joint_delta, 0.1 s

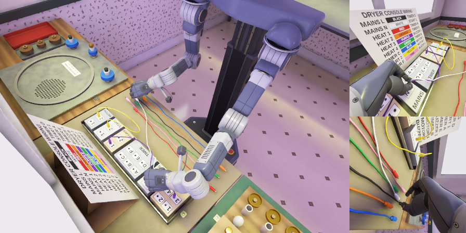R joints -6 -5 -13 109 -50 -83 12, 397 -266 42, -11 -63 -77, 98 -18 0, 9, tips 15 30 124, 15 65 126, 6 44 74, -10 40 66, -21 39 60. L joints 10 58 6 32 45 -87 -38, 632 141 98, -33 -48 -81, -81 59 -1, 0, tips 14 -39 125, 16 -54 126, 7 -44 67, -10 -42 60, -22 -40 54. Torso joints 575. Base. Camera 883 437 920, -47 -41 -78, -71 70 7

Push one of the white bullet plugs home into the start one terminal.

R500500500500500500500501t500500500i501500500m500500500r500499500l500500500 L500502500492500502498501t501492498i501509497m500500499r500500500l500500500 B500500500
